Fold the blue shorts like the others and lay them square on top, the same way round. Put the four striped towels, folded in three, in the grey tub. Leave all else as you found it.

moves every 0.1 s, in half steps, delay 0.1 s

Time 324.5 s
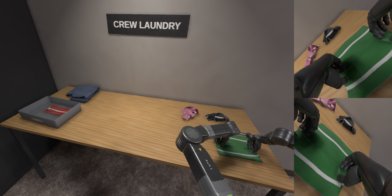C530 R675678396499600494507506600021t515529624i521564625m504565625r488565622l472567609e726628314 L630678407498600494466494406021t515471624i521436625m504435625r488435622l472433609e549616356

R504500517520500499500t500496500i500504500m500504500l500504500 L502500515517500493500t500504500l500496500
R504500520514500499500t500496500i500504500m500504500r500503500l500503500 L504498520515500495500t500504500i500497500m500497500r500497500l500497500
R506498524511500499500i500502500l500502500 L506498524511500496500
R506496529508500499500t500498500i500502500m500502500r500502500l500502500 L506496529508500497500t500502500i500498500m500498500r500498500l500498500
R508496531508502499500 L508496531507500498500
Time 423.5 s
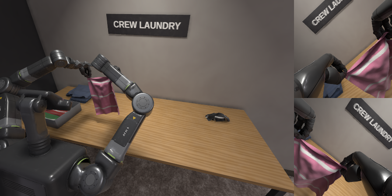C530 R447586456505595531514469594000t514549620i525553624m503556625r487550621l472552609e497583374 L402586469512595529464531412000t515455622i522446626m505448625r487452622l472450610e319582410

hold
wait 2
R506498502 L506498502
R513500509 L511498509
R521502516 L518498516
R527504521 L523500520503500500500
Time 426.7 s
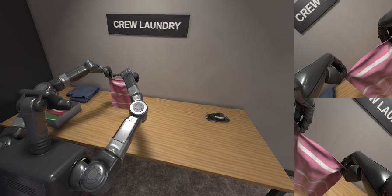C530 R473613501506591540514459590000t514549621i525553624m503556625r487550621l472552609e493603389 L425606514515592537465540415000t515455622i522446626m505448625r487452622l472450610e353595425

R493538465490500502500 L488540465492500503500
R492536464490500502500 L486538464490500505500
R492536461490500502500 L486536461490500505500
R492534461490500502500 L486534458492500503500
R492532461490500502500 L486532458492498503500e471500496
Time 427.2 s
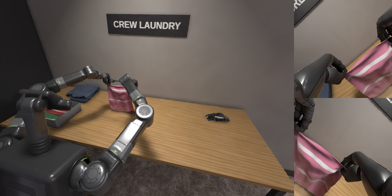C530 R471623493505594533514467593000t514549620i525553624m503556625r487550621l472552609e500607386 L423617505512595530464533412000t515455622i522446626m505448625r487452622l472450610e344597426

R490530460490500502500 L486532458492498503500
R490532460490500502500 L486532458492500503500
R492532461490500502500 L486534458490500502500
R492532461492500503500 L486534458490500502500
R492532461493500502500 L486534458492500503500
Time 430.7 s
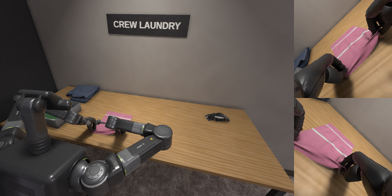C530 R453678428500600504515496599000t514550620i525553624m503556625r487550621l472552609e522626369 L404677435502600504463504407000t515449620i522446626m504448625r487453622l473451610e318612424

Le500504500
hold
hold
hold
hold
hold
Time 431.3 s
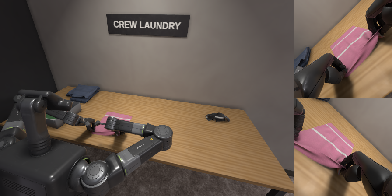C530 R453678426500600504515496599000t514550620i525553624m503556625r487550621l472552609e522626369 L404677433502600503463504407000t515449620i522446626m504448625r487453622l473451610e318612424

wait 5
R501494498 L497496500499500502500
R502492501497502500500 L497492503497500503500
R502490504496502502500 L499488507497500503500
R503490505494500500500 L501484511495500503500
R506488508493500502500 L501480517493500502500
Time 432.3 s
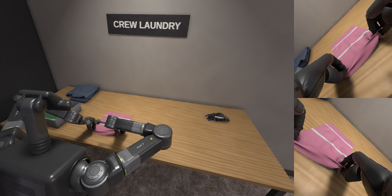C530 R453677427500600501515499599000t514550620i525553624m503556625r487550621l472552609e522625369 L404676434500600502463502407000t515449620i522446626m504448625r487453622l473451610e318612424

R505484510493500502500 L504478520492500503500
R505484512490500502500 L503478521490500505500
R505484512490500502500 L504476522490500505500
R505482512490502502500 L503474524492500503500
R504480511490502502500 L503474524492500503500e510482498
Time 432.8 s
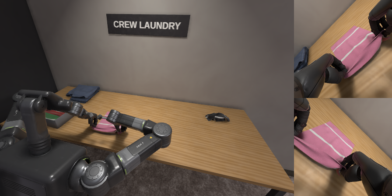C530 R454674430499600493515507599000t514550620i525553624m503556625r487550621l472552609e521623370 L406671440497600494463493407000t515449620i522446626m504448625r487453622l473451610e319609423

R504482511490500502500 L505476525490500505500
R504484511490500502500 L506478524490500505500
R504488514489500501500 L506484524489500504500
R504490514489500501500 L505490525489500504500
R502498515490500502500 L505500528490500505500
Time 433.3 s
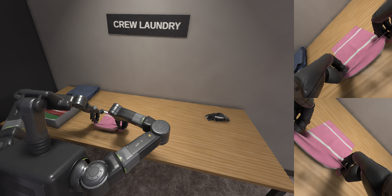C530 R455671433497599484515517597000t514550620i525553624m503556625r487550621l472552609e519621372 L407666447494599484463483409000t515449620i522446626m504448625r487453622l473451610e322606424

R504502517490500502500 L506506527490500505500
R505506518490500502500 L506512527492500503500
R505508518490500502500 L506516527492500503500
R505510515490500502500 L505518525492500503500
R505510515492500501500 L506518524492500503500
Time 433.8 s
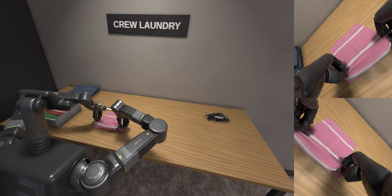C530 R456672438496597474515526595000t514550620i525553624m503556625r487550621l472552609e516621375 L409669454490597476464474410000t515449620i522446626m504448625r487453622l473451610e327608426

R505510515492500501500 L506520521492500503500
R505512515492500501500 L504520520492500503500
R504512514493500502500 L504522520495500503500
R504512514496500502500 L503520521496500502500
R505508512500502500500 L503516518e514506505
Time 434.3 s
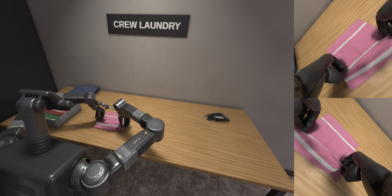C530 R457676442495594467514534593000t514550620i525554624m503556625r487550621l472552609e513623379 L411675459487594469465467413000t515449620i522446626m504448625r487453622l473451610e332612428

R504506511 L502510515503500500500
R503502508506500500500 L502504513507500498500
R503500505506500500500 L501502508
L499500504504500498500
R500500500503500500500
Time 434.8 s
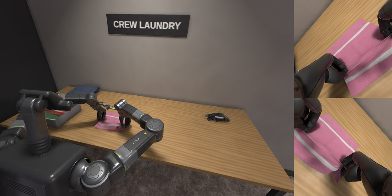C530 R458678445495595469514532594000t514550620i525554624m503556625r487550621l472552609e513624379 L412678463488595471464468412000t515449620i522446626m504448625r487453622l473451610e334613429

R501498498
hold
hold
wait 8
R501498498504502498500 L497498500503500500500t504479488
R501498498507500498500t504514493i495488495m501493497r500502500l500502500 L497498500507500498500t503487493i498515494m501506497r500497500l499497500
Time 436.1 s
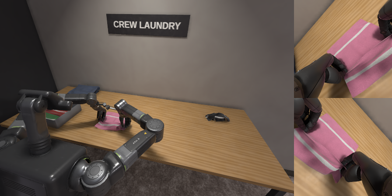C530 R458678445495595470514531594000t514550620i525554624m503556625r487550621l472552609e513625379 L412678463489595472464469412000t515449620i522446626m504448625r487453622l473451610e334613429

R501496498510500498500t502499500i496496498m501498499r500506500l500505500 L499498502510498498500t501501500i499505497m500500499r500493500l500495500
R502496501513500498500t501486504i498504501m501503501r500508500l500507500 L499498502511498496500t500515504i499495500m500494500r500489500l500491500
R505496504514502499500t502485504i498504500m501502500l500506500e509496489 L499498504514500493500t499514504i499498499m500496500r500493500l500492500
R505498504517500499500t502481504i498507500m501506500r500507500l500507500 L500498506517500493500t499521504i499494499m500491500r500492500l500492500
R500496506518500497500t501492502i498503501m500502500r500503500l500504500 L502498507517500493500t500508502i500498500m500497501r500497500
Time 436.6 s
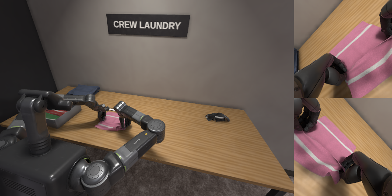C530 R459678447497598479515521597006t515537624i522557625m504558625r487558621l472559609e514624378 L412678465492598481464479409004t515462624i521443625m504443625r487443622l473442609e332613429

R502500507518500497500t500494500i500506500m500506500r500506500l500507500 L503500505517500493500t500507500i500493500m500493500r500493500l500493500
R505500510521500497500t500500499i500502500m500502500r500503500l500503500 L502500507519500493500t500501500i500497501m500498500r500496500l500496500
R504500511524500497500t500496500i500506500m500506500r500506500l500506500 L502500510524500491500t500505500i500493500m500494500r500493500l500493500
R504498514524500497500t500499500i500502500m500502500r500502500l500502500 L504498511522500490500t500502500i500498500m500498500r500498500l500497500
R505498515521500497500t500494500i500505500m500506500r500506500l500506500 L504498514518500492500t500506500i500494500m500494500r500494500l500494500
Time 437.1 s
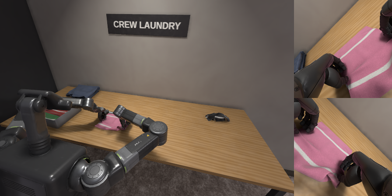C530 R460678450500600498515502599021t515529624i521565626m504565625r487565621l472567609e517625375 L413678468499600498463498407022t515471625i521435625m504435625r487434622l473433610e328614428

R507500517515500498500t500498500i500501500m500502500r500502500l500502500 L502500515515500495500t500502500i500499500m500499500r500498500l500498500
R506500521511500499500t500496500i500504500m500504500r500504500l501504500 L504500517511500496500t500504500i500496500m500496500r500496500l500496500
R509498524508500499500i500502500r500501500 L504498517508500497500t500502500i500498500m500498500l500498500
R507498525507500498500t500497500i500503500m500503500r500503500l500503500 L505496518507500498500t500503500i500497500m500497500r500497500l500497500
R509498526507500498500 L504496520507500498500e509500502
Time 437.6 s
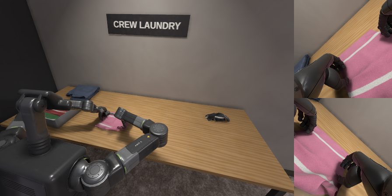C530 R462678456501600510515490598030t515524624i521569625m504570625r487570621l473572609e518627374 L414679473503600509463510408031t515476624i521430625m504430625r487430622l473428610e327617428

R509498526506500500500t500498500i500502500l500502500 L506496521505500497500i500498500m500498500e509498502
R509496526506500500500t500498500i500502500m500502500r500502500 L506496521t500502500i500498500m500498500r500498500l500498500
R507496525 L506496521503500500500r500499500
R507496525t500498500l500501500 L504494520503500500500r500499500
R504494522i500501500 L504492517
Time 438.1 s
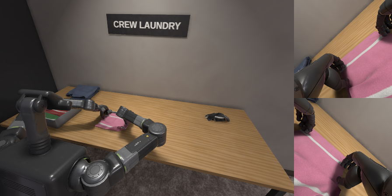C530 R464678464502599513515486598036t515522624i521572625m504573625r487573621l473574609e516628376 L416678479505599513463513408036t515478624i521428625m504428625r487427622l472425610e329617429

R503490521i500501500m500501500r500501500l500501500 L505490515t500501500i500499500m500499500r500499500l500499500
R503484521500500500500l500501500 L505484515497500500500
R501480520497500500500t500499500i500501500l500501500 L505480515r500499500
R499476520496500502500l500501500 L507476517496500502500t501501500
R499472520494500500500i500501500m500501500r500501500l500501500 L505474515496500502500i500499500m500499500r500499500l500499500
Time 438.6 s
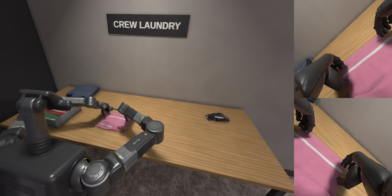C530 R465675470502599512515488598038t515520624i521573626m504574625r487574621l472576609e513627379 L417675484504599511463512408038t514479624i521427625m504427625r487426622l472424610e332616429

R498472517494500500500 L505474512496500502500
R498476511496500502500 L503478508496500502500t500501500
R499484507497500500500 L502482507496500502500
R500486506497500500500 L502486504
L502492501499500502500
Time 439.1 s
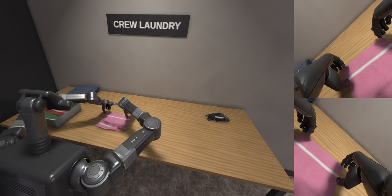C530 R465670473501600508515492599040t515520624i521574626m504574625r487575621l472576609e510624382 L418670487503600507463508407040t515480624i521426625m504426625r487425622l472423610e335614429

R500494500
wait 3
L498496499
hold
hold
L498498499
hold
hold
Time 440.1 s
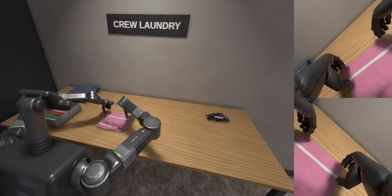C530 R465670474501600507515493599040t515520624i521574626m504574625r487575621l472576609e509623382 L419670488502600507463507407040t515481624i521426625m504426625r487425622l472423610e336613429

hold
R497496495503500500500t500499500i500501500r500501500l500501500
R494494489504500498500t500497500i500502500m500502500r500502500l500502500
R490492481507498498500l500502500
R487490475508498499500i500502500l500502500
R485490468511498499500t501498500i500502500m500502500r500502500l500503500
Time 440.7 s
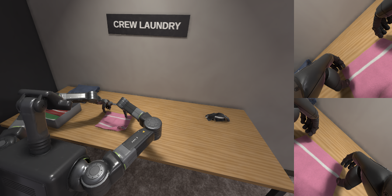C530 R464669472502599511514489598044t514518624i521576626m504576626r487576621l472578609e510623381 L418670488502600507463507407040t515481624i521426625m504426625r487425622l472423610e336613429

R485492466513498498500t501498500i500502500
R485494466513496498500t500497500i500503500m500503500r500504500l500503500
R488496465511498499500i500502500r500502500
R488496465511498499500t500496500i500504500m500504500r500504500l500503500
R491498465510498498500t500498500i500502500m500502500r500502500l500502500
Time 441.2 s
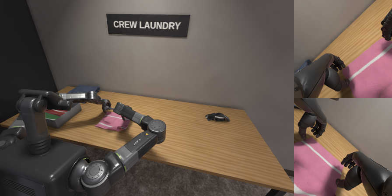C530 R460667464502598522512478597050t515515624i521579626m504579626r487580621l472582609e515624377 L418670488502600507463507407040t515481624i521426625m504426625r487425622l472423610e336613429

R491502465508498499500t500496500i500503500m500503500r500503500l500503500
R492506467508500499500t500498500
R495512466508500499500t500497500i500503500m500503500r500503500l500502500
R498516466507500498500
R499518467e511506488
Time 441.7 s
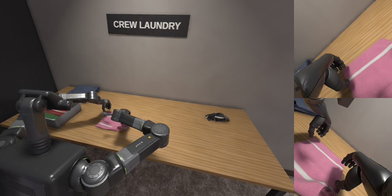C530 R458669455503595530511470595058t515510624i521583626m504584626r487584621l472586609e519626373 L418670488502600507463507407040t515481624i521426625m504426625r487425622l472423610e336614429

R499516467
R502514467
R502514470
R502514473
R501512477
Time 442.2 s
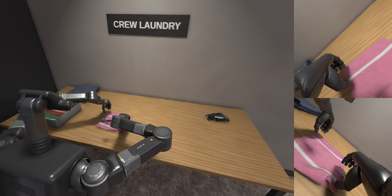C530 R459674448504595531511469594060t515510624i521584626m504584626r487585621l472586609e522628369 L419670487502600507463507407040t515481624i521426625m504426625r487425622l472423610e336614429

R500510484
R499508489
hold
hold
R500498497
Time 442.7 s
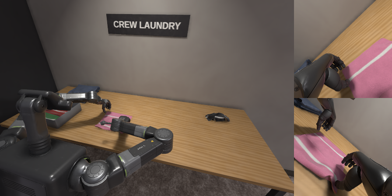C530 R459676445504595531511469594060t515510624i521584626m504584626r487585621l472586609e523630367 L419670488502600507463507407040t515481624i521426625m504426625r487425622l472423610e336614429

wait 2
R500488497r501500500
R500476497499500502500t500501500i500498500m500498500r501498500l500499500
R500466497497500500500t500505500r500494500l500494500
R498462499494500500500t500502500m500498500r500498500l500498500
R499466513492500501500t500503500i500498500r500495500l500496500
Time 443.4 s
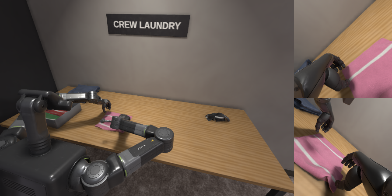C530 R459671444503596529511471595056t515512624i521583626m504583626r488581621l472582609e524628367 L419670487502600507463507407040t515481624i521426625m504426625r487425622l472423610e336614429

R502472528487500502500t501509499i500495499m500497499r500496500l500496500
R506480548485500502500t501500500i500500499m500499500r500499500l500499500 L498498499
R509482563485500502500t500507500i500496500m500497500r500499500l500499500
R510490565486500501500t499499500i500498500
R511496560486500501500t500503500i500498501m500499500r500498500l501498500
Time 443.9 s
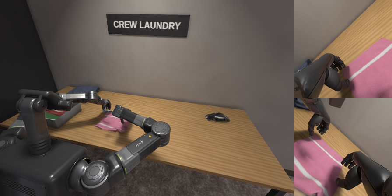C530 R460666455501599517512483598047t515518624i521579625m504580625r488578621l472580609e520623372 L419670488502600507463507407040t515481624i521426625m504426625r487425622l472423610e336614429

R511504557487502502500t500509499i500495500m500497500
R511508555489502501500t500499500i500501500m500499500r500498500
R509512548492502501500t500503500i500497500m500498500l500499500
R507512538494502500500t500496500i500499500m500497500
R506510527496502502500t500498500
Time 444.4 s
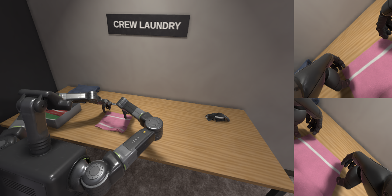C530 R463669469500600506513494599041t515521624i521576625m504577625r488576621l473578609e512622380 L418670488502600507463507407040t515481624i521426625m504426625r487425622l472423610e336614429

R505508518497502500500
R502504510
R500500503500500500500
hold
hold
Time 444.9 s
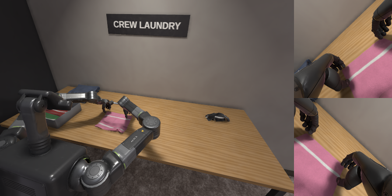C530 R464670473500600503514497599041t515519624i521575625m504575625r488576622l473578609e509623383 L418670488502600507463507407040t515481624i521426625m504426625r487425622l472423610e335614429

hold
R498496487 L496496489
R493492478r500499500l500499500 L496494478497500500500e493490496
R489488467498500499500 L493490465
R487488457497498500500 L491490455496502502500
R485488447494498500500 L488490444495502503500
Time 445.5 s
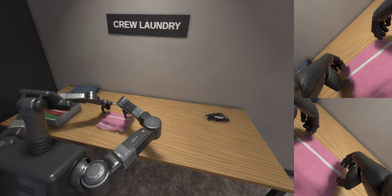C530 R463669469500600503514497599041t515519624i521575625m504575625r488575622l473577609e510622381 L418669484502600505463506407040t515481624i521426625m504426625r487425622l472423610e334612429

R482488439493498502500 L487490436492502503500
R480488435493500502500t500504500i500498500m500499500 L485490432492502503500e481484491
R480492435492500501500t500501500i500499500r500499500l500499500e513486485 L484494433490500505500e484484491
R481494436490498499500t500504500i500498500m500499500e511484488 L486494434489500504500e485488490
R481496436489498501500t500499500i500500501 L487496436489500504500t500499500i500501500m500501500r500501500l500501500e487492494
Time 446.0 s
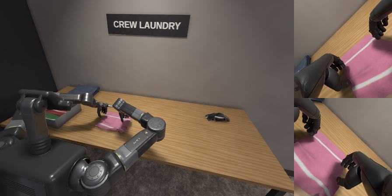C530 R458667454499600498513502599038t515521624i521573625m504574625r488575622l473577609e515620377 L414667468499600499462499408040t515481624i521426625m504426625r487425622l472423610e328608426

R481498436489500501500i500500501 L487498438488502505500e491492495
R481498436489500501500i500501500 L489498440489502506500
R481504436489500501500i500500499 L487504438488500505500
R484508439487500502500 L487508441488500505500
R486512446487500502500 L488514450488500505500
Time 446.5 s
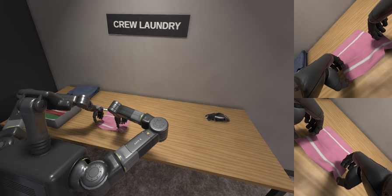C530 R453667437499599489512511599039t515520624i521573626m504573625r488574621l472576609e517618374 L410667451495599489462488408038t515480624i521427625m504427625r487426622l472424610e324606425

R488514455489500501500 L491516458490500505500
R491514468492500501500 L494512471492500503500
R494512476493498502500 L496510478
R496514489 L498514490
R500520497 L500520500499500502500e507506504
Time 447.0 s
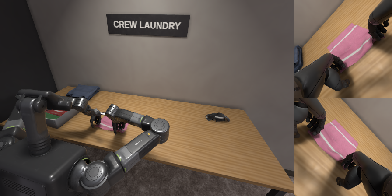C530 R451671426497598480512520597039t515520624i521573625m504573625r488574621l472576609e519619373 L408671441492598482462480410038t515480624i521427625m504427625r487426622l472424610e323607425

R500522503 L502522504e509508505
R500518506 L503520505e505506504
R502516507 L503516505
R503510508 L502508507
R502506510 L500506506
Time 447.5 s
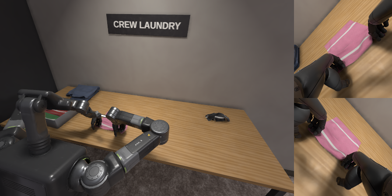C530 R451676427497598480511521597039t515520624i521573625m504573625r488574621l472576609e518622373 L409676443492598481462479410038t515480624i521427625m504427625r487426622l472424610e325609426

R501500511 L500502506
R502498513 L501500508
R502498515 L502498510
R503498518 L504498511
R503498518 L504498511
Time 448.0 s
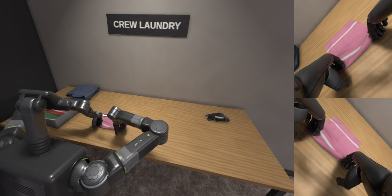C530 R452677431497598480511521597039t515520624i521573625m504573625r488574621l472576609e518622374 L409677445491598481462479410038t515480624i521427625m504427625r487426622l472424610e326610426

R502498513
hold
hold
hold
hold
R498488493 L498486496501500498500
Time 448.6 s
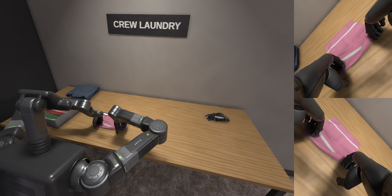C530 R452677434497598480511521597039t515520624i521573625m504573625r488574621l472576609e517623375 L410677447492598481462479410038t515480624i521427625m504427625r487426622l472424610e326610426

R496476489501500498500 L498474493r500499500l500499500
R496462489504500498500 L498464490504500498500
R498458490506500500500 L498460493504500498500
R502464501507500501500 L500464503507500498500
R504472517508500499500 L505472518508500497500
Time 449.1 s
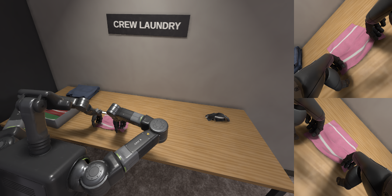C530 R451671432498598482511518598039t515520624i521573625m504573625r488574621l472576609e517620374 L409671445493598483462482409038t515480624i521427625m504427625r487425622l472424610e324608425

R511480539510500498500 L511480539508500497500
R515484558510500498500 L515484556508500497500e513496503
R518488571508500499500 L517488568508500497500e523500507
R519492575508500499500 L519490572508500497500e522506508
R519494572508500499500 L517496568508500497500e523510510
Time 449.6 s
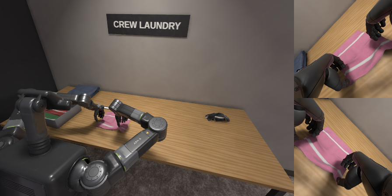C530 R455666444498599489512511599039t515520624i521573625m504573625r488574621l472576609e516618376 L413666457496599490461489408038t515480624i521427625m504427625r487425622l472423610e327606426

R519496564508502499500i500501500m500501500r500501500l500501500 L514496563508500497500t500501500i500499500m500499500
R515500558508502499500 L513500559508500497500
R515504558508500499500 L514502557508500497500
R514508560507500498500e477506520 L513508559507502498500
R516512561507502498500t500499500e473506522 L511512560505502497500
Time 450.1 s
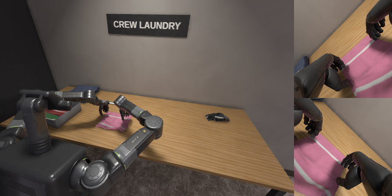C530 R459666460499600495512505599039t515520624i521574625m504574625r488575622l472577609e511620381 L416666473498600496461495408040t515480624i521426625m504426625r487425622l472423610e333609428

R515514558507502498500 L510516559505500497500
R514518557507502498500 L510518556505500497500
R512518550 L508520549504502498500
R511518542504500501500 L506516542504502498500
R508514531504500501500 L505512531504500498500
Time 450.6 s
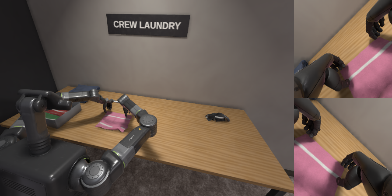C530 R463671478500600500513500599040t515519624i521574625m504574625r488575622l472577609e504623386 L420671490500600500460500408040t515480624i521426625m504426625r487425622l472423610e340615430

R504510520 L504508520
R501512508 L502512510
R502518501 L500518503e509506502
R501520498 L500522497
R501522498 L500520497
